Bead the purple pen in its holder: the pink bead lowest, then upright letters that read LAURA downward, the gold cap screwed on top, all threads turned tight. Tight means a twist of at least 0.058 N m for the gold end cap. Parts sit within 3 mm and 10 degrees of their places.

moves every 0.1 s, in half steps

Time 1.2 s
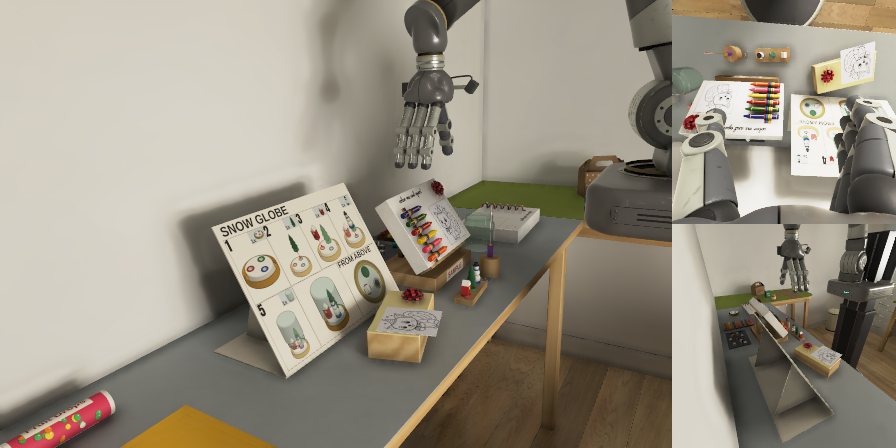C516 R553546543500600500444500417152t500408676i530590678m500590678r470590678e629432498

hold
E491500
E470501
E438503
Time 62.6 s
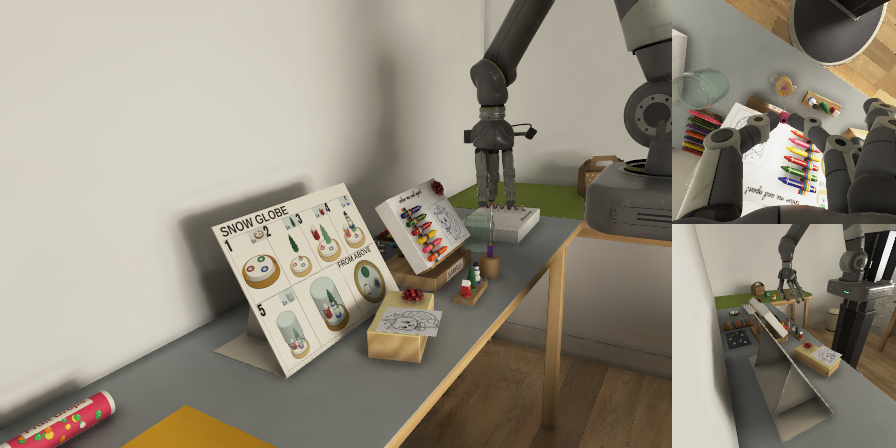C516 R594577570500600500485500401011t500481676i530608669m500516678r470608669e629434514

R501508498
R500508500
R500508500
R500508500
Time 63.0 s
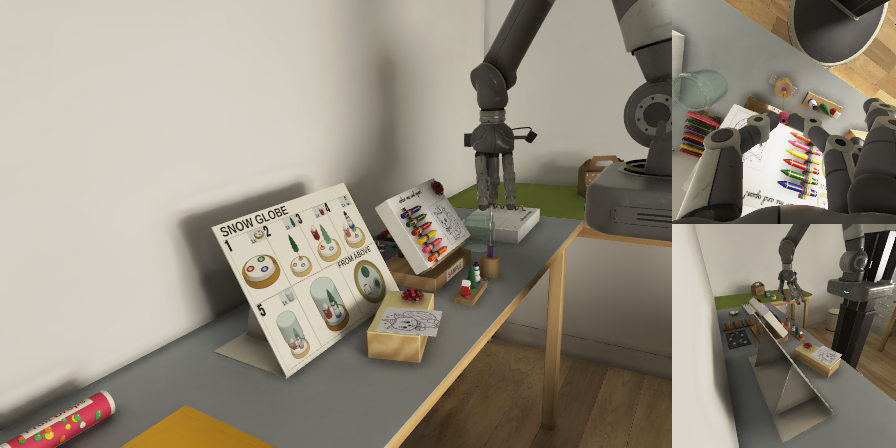C516 R594579570500600500485500401011t500481676i530608669m500516678r470608669e628435515

R500508500
R500510500
R500510500
R500508500
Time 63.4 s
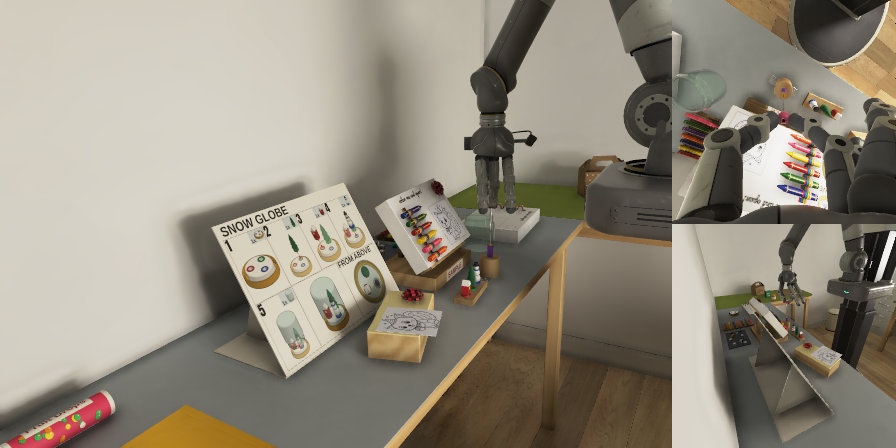C516 R594581570500600500485500401011t500481676i530608669m500516678r470608669e627435516

R500506500
hold
hold
hold
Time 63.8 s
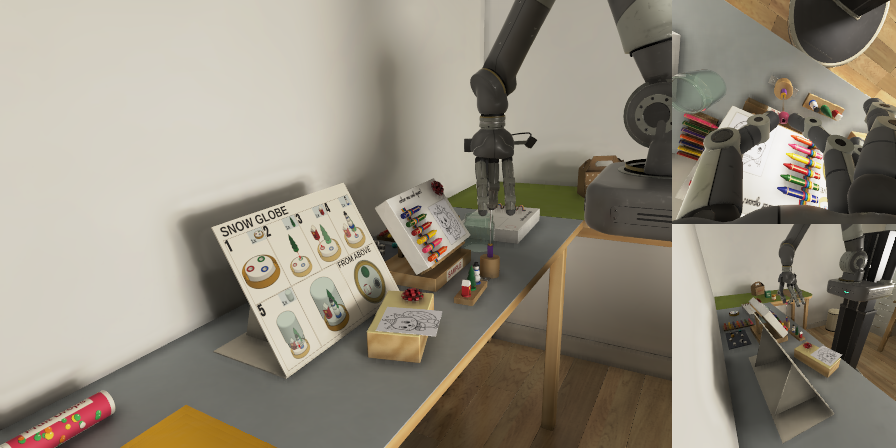C516 R594581570500600500485500401011t500481676i530608669m500516678r470608669e627436517

R500482500
R499464504
R494456523
R489458543
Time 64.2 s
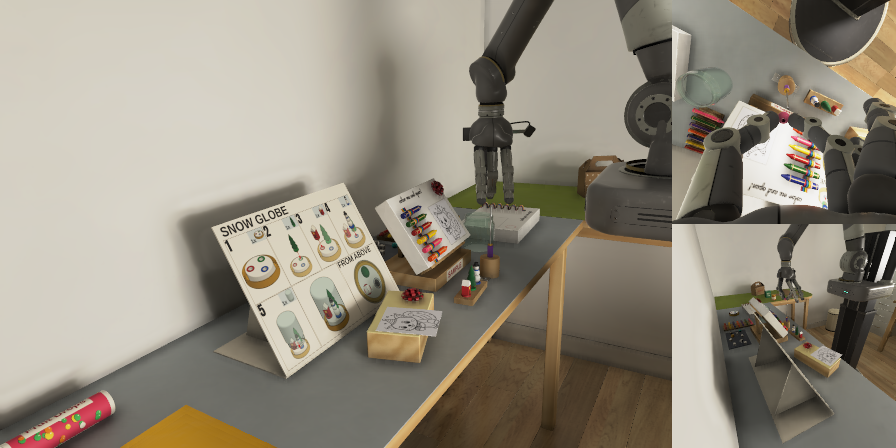C516 R593574573500600500485500401011t500481676i530608669m500516678r470608669e629434514

R483468559
R482478563
R486484554
R491488540
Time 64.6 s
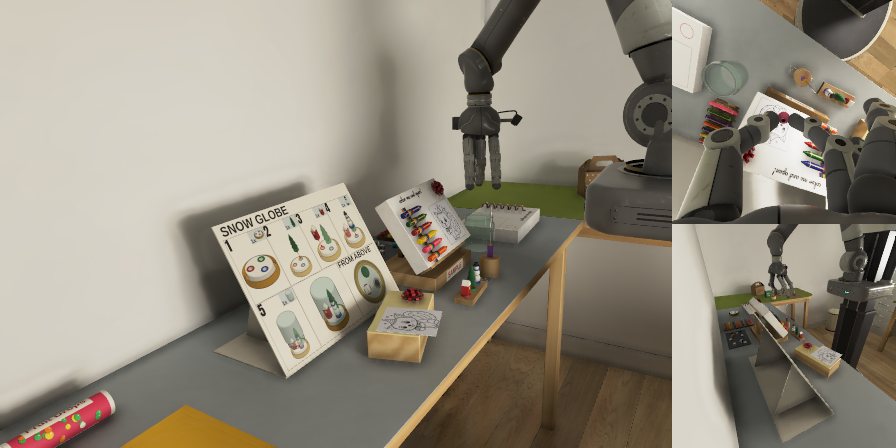C516 R590569585500600500485500401011t500481676i530608669m500516678r470608669e627436519

R494494523
hold
hold
hold
